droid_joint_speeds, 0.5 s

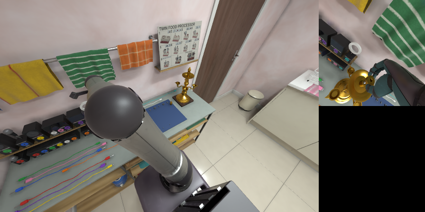R joints -50 26 -40 91 12 33 7, 596 172 1169, -1 -1 -100, 100 5 -1, 22, tips 15 28 124, 24 65 125, 6 65 125, -10 43 56, -22 42 51. Torso joints 770. Base. Camera 10 114 1655, 58 -35 -74, -52 -86 0

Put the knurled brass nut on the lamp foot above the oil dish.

[0.02, 0.02, 0.02, 0.02, 0.02, -0.04, -0.01, 0.92, 0.000, 0.000, 0.000, 0.000, 0.000, 0.000, 0.000, 0.000, 0.000, 0.000, 0.000, 0.000, 0.000, 0.000, 0.000, 0.000, 0.000, 0.000, 0.000]
